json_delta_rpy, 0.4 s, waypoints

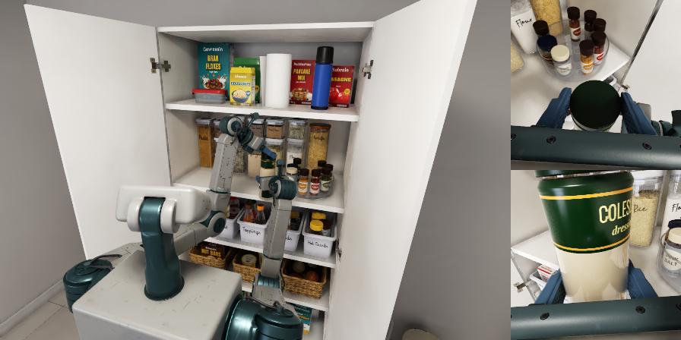R 715 -50 1477, 82 55 -17, 55 -83 0, 63. L 702 -61 1591, 56 -57 -60, -71 -70 0, 61. Camera -310 -303 1903, 90 26 -35, 29 -96 2

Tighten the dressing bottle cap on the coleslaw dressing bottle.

{"right": {"position": {"x": -2.9, "y": 2.9, "z": 0.8}, "rotation": {"roll": -0.4, "pitch": 0.0, "yaw": 11.2}, "grip": 0.48}, "left": {"position": {"x": -1.7, "y": -0.3, "z": 0.6}, "rotation": {"roll": 0.1, "pitch": 0.1, "yaw": -8.2}, "grip": 0.46}}
